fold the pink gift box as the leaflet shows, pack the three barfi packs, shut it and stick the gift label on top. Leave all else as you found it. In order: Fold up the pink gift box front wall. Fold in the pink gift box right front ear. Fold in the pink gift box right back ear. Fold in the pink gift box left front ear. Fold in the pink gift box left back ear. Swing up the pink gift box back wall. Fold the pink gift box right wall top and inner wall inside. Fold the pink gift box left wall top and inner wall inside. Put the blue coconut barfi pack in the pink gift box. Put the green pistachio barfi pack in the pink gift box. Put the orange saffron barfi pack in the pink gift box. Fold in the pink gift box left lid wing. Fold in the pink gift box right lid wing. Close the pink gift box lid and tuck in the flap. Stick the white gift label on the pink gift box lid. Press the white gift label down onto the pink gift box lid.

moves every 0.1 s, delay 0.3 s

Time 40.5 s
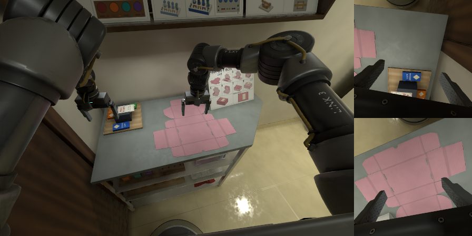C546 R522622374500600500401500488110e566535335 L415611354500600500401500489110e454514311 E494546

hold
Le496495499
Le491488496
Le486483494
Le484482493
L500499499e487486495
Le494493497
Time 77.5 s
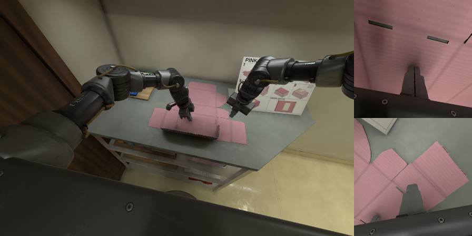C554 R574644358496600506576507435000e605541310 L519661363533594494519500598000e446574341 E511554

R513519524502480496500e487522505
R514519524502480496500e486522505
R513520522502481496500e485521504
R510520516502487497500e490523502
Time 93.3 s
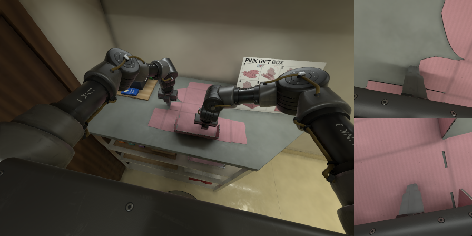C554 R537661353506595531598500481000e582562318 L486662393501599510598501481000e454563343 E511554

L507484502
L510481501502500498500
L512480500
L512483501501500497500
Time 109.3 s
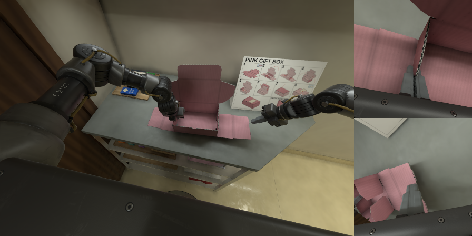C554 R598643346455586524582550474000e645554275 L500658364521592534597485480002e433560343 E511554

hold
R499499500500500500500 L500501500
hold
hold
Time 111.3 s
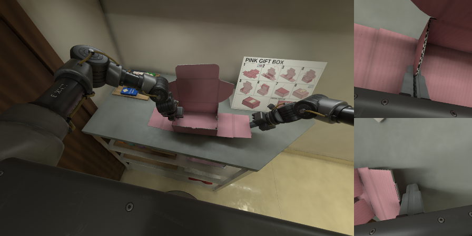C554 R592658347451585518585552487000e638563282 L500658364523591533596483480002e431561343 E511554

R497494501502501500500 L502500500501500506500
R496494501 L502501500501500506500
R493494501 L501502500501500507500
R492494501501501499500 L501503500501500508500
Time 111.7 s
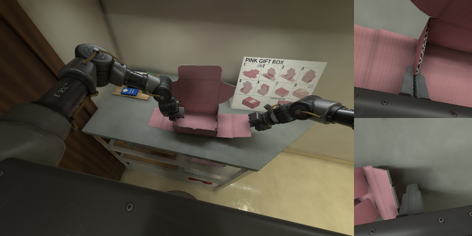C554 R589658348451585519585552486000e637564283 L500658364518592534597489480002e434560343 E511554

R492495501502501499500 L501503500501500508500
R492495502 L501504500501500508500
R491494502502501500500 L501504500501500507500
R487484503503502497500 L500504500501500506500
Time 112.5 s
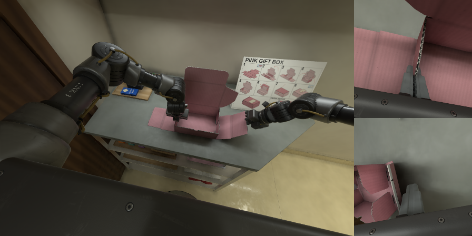C554 R582651349455585526586550486000e638562282 L501658364505593537598503479003e447559343 E511554

R471474506504502483500
R468479506503502482500
R465483507501501482500
R463489507499500483500e440477543
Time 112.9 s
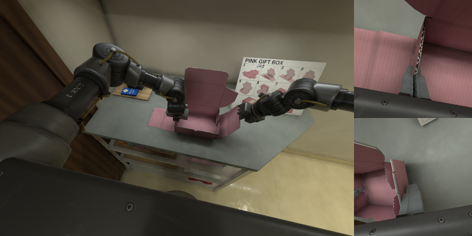C554 R572639350471590532592535485000e635552288 L501659364505593537598503479003e447560343 E511554

R465493506498500485500e437479538
R478497504498500491500e458489523
R490499502499500496500
hold
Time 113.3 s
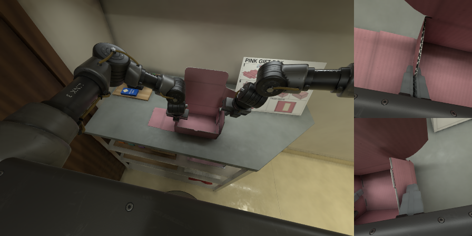C554 R559633353493594534598513485000e617543303 L501659364505593537598503479003e447560343 E511554

hold
hold
hold
R499502499500502499521
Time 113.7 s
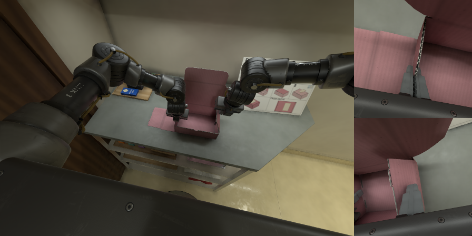C554 R555632353499594533599507485000e606540309 L501659364505593537598503479003e447560343 E511554

R499502497499503497539
R499503495499503496500
R498504495499502496540
R497507496499502498539
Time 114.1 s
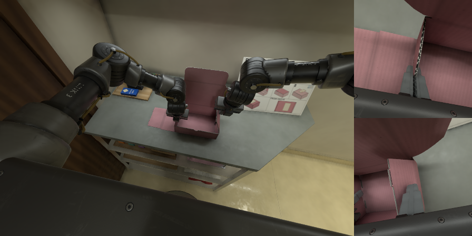C554 R555632353501594534598506483000e605540309 L501659364505593537598503479003e447560343 E511554

R496510497499501499540
R495514499499501502500
R494517501500500504517
R493523502501500506500
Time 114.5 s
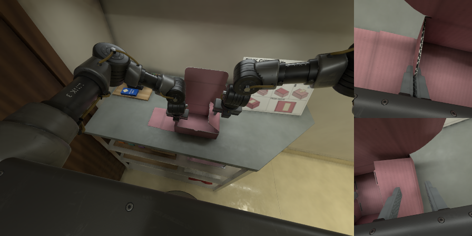C554 R554634351506594533598501480055e601540311 L501659364505593537598503479003e447560343 E511554

R492528502501500506490
R494530501499500498500
R498529500498500491471
R503528499498500490500
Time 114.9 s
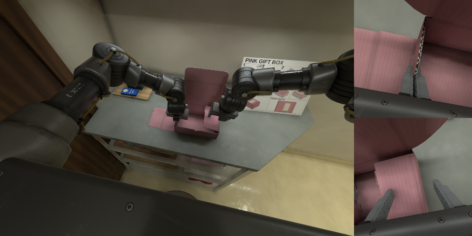C554 R552642352501594533598506479079e602545311 L501659364505593537598503479003e447560343 E511554

R508526498498500493477
R511520498
R508516498500500500500
R506512499500500500500
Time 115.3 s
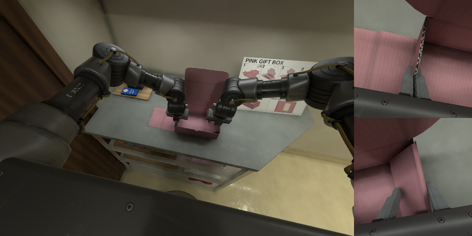C554 R552652352509594532598498479044e596553314 L502659364505593537598503479003e448560343 E511554

hold
hold
hold
R503501500499500500482
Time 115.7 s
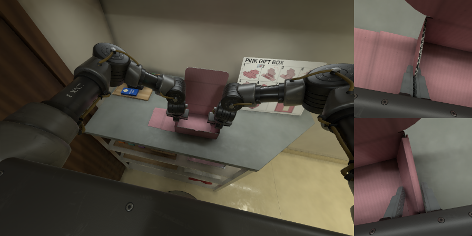C554 R553657351509594532598498480034e596557313 L502659364505593537598503479003e448560343 E511554

R504502500500500501500
R506503500500500502475
R504507500e504500499
R501510500e497503501
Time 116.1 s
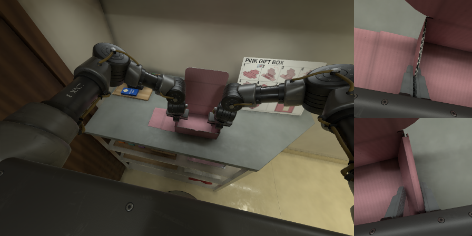C554 R554657351509595531598498480025e596557313 L501659364505593536598503479003e448560343 E511554

hold
hold
hold
R501510500500501500504
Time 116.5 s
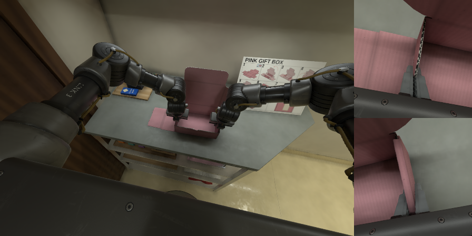C554 R556657351506594532598500480009e599556313 L501658364505593536598503479003e448560343 E511554

R502511500
R503511500
R504511501
R503508501500500499497
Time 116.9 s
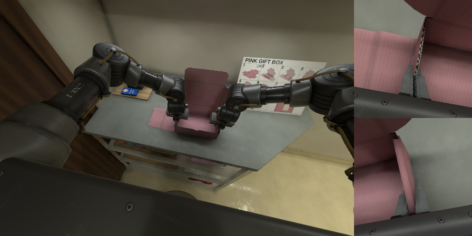C554 R555657351506594533598501480010e599556313 L501659364505593536598503480003e448560343 E511554

R503508501
R503509501
R503508501
R503508501
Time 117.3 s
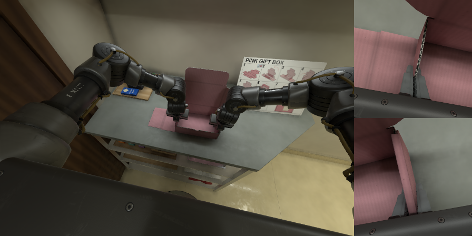C554 R556660351506595532598501480014e599558312 L502659364505593536598503480003e448560343 E511554

hold
hold
hold
hold
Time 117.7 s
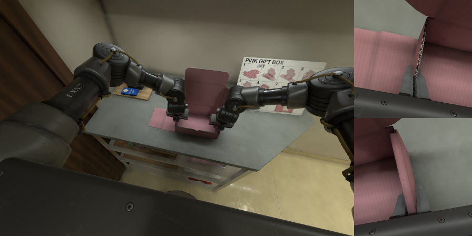C554 R556660351506595531598500479012e599559313 L502659364505593536598503480003e448560343 E511554

R503509501
R503511501
R503512501
hold
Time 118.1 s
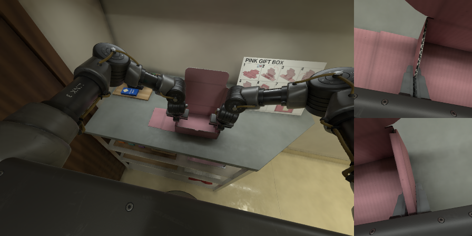C554 R556660351506595531598500479012e599559313 L502659364505593536598503480003e448560343 E511554

hold
hold
R503505502
R502500502502500499494
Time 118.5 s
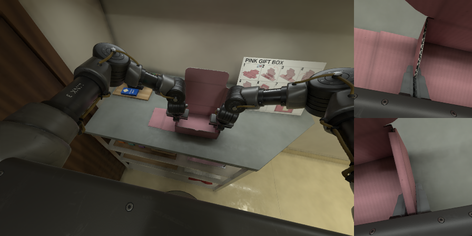C554 R556660351506595530598500479012e599559313 L502659364505593536598503480003e448560343 E511554

R502498503503500499494
R501497503503499499494
R500498502502499499495
R499498502502500499495
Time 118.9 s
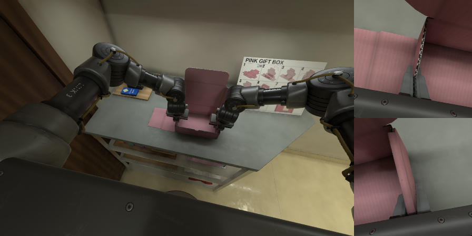C554 R556660350506595529598500479012e599559312 L501658364505593536598503480003e448560343 E511554

hold
hold
hold
hold
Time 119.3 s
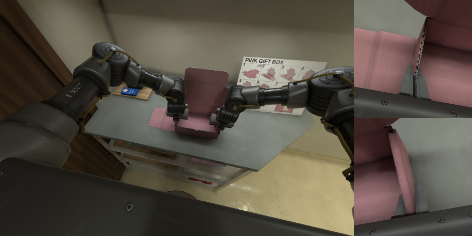C554 R556660350506595530598500480009e599558312 L501658364505593537598503480003e447559343 E511554

R500502501501500500508 L498503500500500504508
R500504501
R500507501
R500509501
R500510501
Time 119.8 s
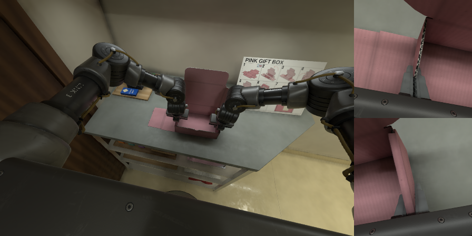C554 R556660350506595530598500480009e599558312 L501659364504593536598504480003e447560343 E511554

hold
R500511501 L500503501500500501508
hold
hold
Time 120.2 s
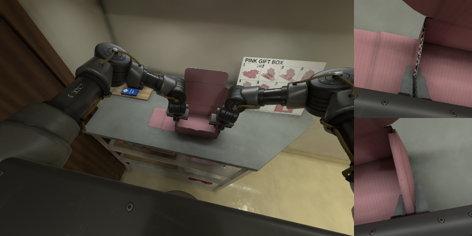C554 R556660351506595530598500480009e599559313 L501659364503593537598505480004e449560343 E511554

L500504501500500501506
L500506501
L500508501
L500510501
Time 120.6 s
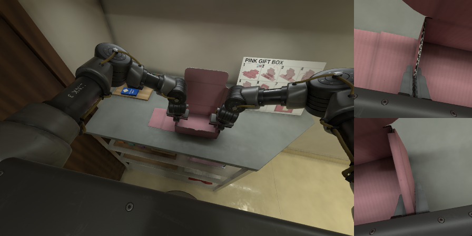C554 R556660351506595530598500480009e599559313 L501659364503593537598505480004e449560343 E511554

L499511501
R500509501 L498511501
hold
hold
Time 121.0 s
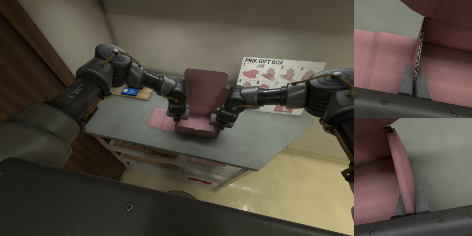C554 R556661351506595530598500480010e599559313 L502660365504593537598504479005e449560343 E511554

hold
hold
R501509501502500499490
hold
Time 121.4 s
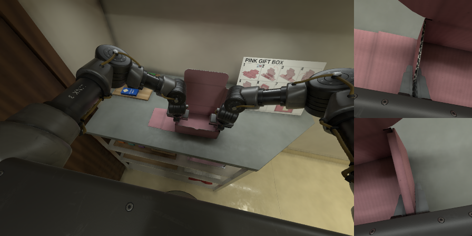C554 R556661351506595530598500480009e599559313 L501660365504593537598504479004e448561343 E511554

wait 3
L499504499501500502516
L500501499
R501509501502501500500 L500500500
L500499501e506494500
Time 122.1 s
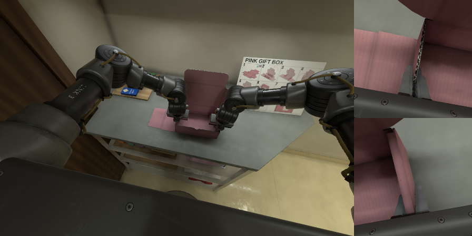C554 R556661351507595530598500480009e598559313 L501660365503593537598504479004e449561343 E511554

Le504495500
L501496500
R501508501 L500484495
R500507500 L499468489
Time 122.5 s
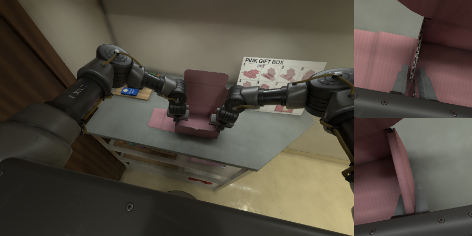C554 R556660351506595530598500480009e599559312 L501660364502593537598506479020e450560343 E511554

R500506500501501500500 L496456487498499497500
R500505500 L493451489497499494500
R500504500500501500500 L488451494495499490500
R501503499 L484458499494499488500
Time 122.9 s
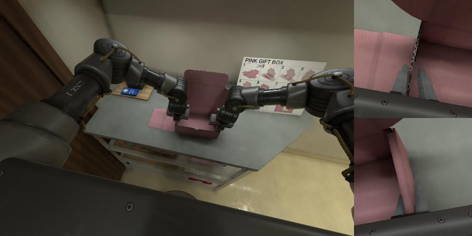C554 R556661351506595530598500480009e599559312 L501654362502593538598506479020e449555343 E511554

R503503499500500502500 L475473506494500487500e437485496
R506502498501500504500 L466487511495500488500
R509502497501500505500 L459495514495501489500
R510502497501500505500 L456496515494501489500
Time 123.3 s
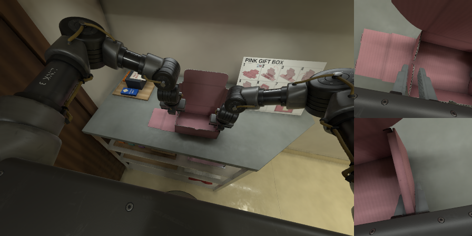C554 R555661351506595530598500480009e599559312 L497634358513594533598493481020e434543344 E511554

R509502497501500505500 L454498515494501488500
R508502497501499506500 L454502515493501487500
R508502497501499506500 L461513512491502487500
R510502497501499505500 L470524509490503488500
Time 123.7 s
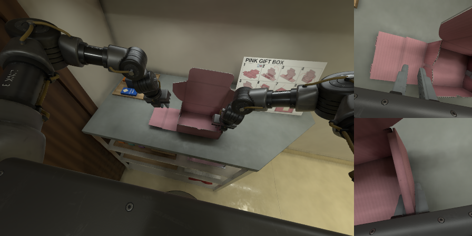C554 R558660350500595531598506480009e605559309 L482630363528593526595477481020e406543338 E511554

R510502498502500505500 L480534506489504489500
R509502499502500506500 L486535504489504491500e496522496
R506502499 L493523502493503494500e501514500
L498509500e500504499
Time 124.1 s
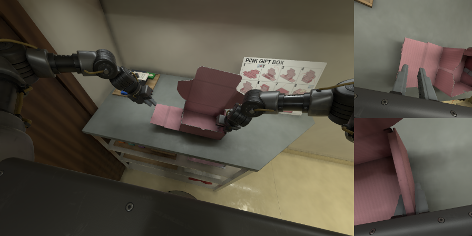C554 R561660349493594532597514481009e614560305 L466635368544589514589458482020e386551328 E511554

hold
hold
hold
L507512499499500500480
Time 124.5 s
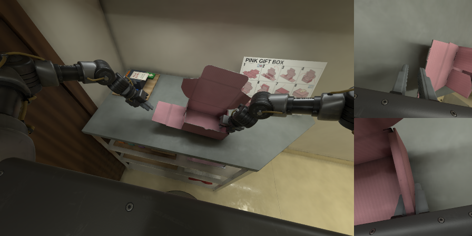C554 R563660348488593533596519481009e618561301 L462644368553585503584449483020e384557327 E511554

L514524498498501500500
L520532496497501501500
L521530496498501501500
R501502499 L522525495
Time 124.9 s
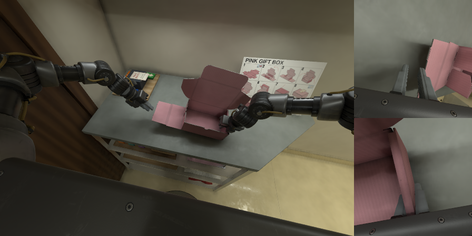C554 R563661349488593534596519481009e618561302 L463646368553585503584448483018e385558328 E511554

L520519496
R501502499500499497500 L514508497
R501502499499499495500 L507499499501499500500
R500502499499500494500 L503494500
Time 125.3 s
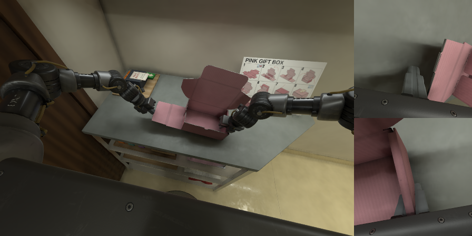C554 R563661348488593533596519481009e618561301 L471658367552585500584449484000e394566331 E511554

R500502499499500494500 L503494499501499500500
R500503499499500493500 L507493498502499500500
R500504499498500492500 L511492498502499499500
R500504499498500491500 L513492498502499499500
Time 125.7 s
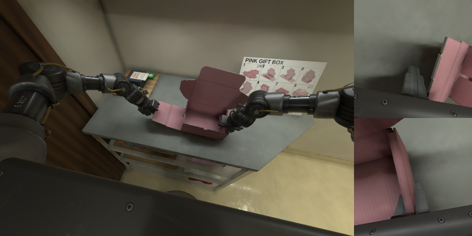C554 R563661348493594532597514481009e615560304 L475659366552585501584449484000e396567332 E511554

R500505499498500491500 L513491498503499500500
L515483497504498502500
L517473497506498504500e508481507
R501505499500500499500e496501502 L521467496507497507500
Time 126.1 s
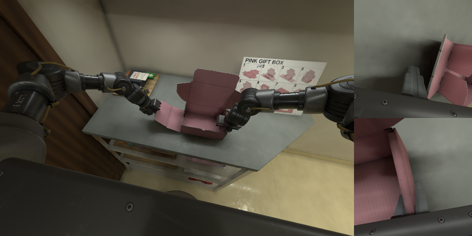C554 R563661349503595531598504481009e608559308 L478656365553585504584448484000e396567333 E511554

Re496500502 L524467496508497510500
L527471495509497512500
L529474495510498515500
L532479494509498516500
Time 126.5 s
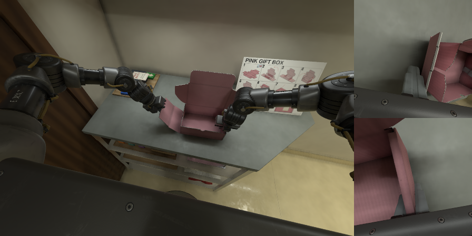C554 R563661349506595530598499481009e605558310 L485647364548587512587454483000e399560335 E511554

L536482494508499517500
L538488493506499516500
L536493494504500515500
L524497495502500510500
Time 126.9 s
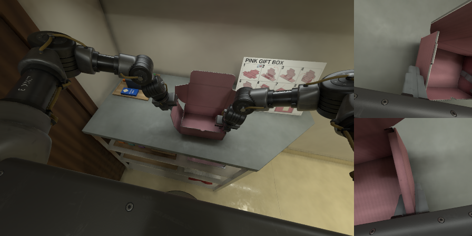C554 R563661349507595530598499481009e605558310 L496636362531592525594473481000e418549342 E511554

hold
hold
hold
hold
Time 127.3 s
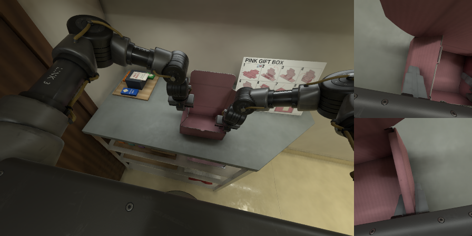C554 R562661349505595530598500481009e605558309 L508632360513594531598493480000e444543343 E511554

L502502500500500501521
L502502501500500503539
L501503501500500504500
L501503501500500504540
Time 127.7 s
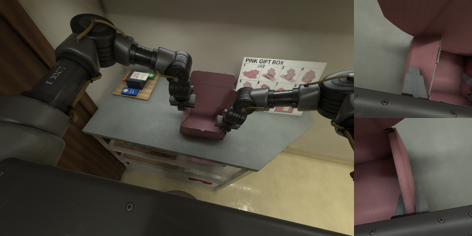C554 R563661349506595530598499481009e605558309 L509632359512594531598494480000e446542343 E511554

L502507500500500502529
L503510500500500500530
L504515500499500498500
L505518499498500496508e497511501
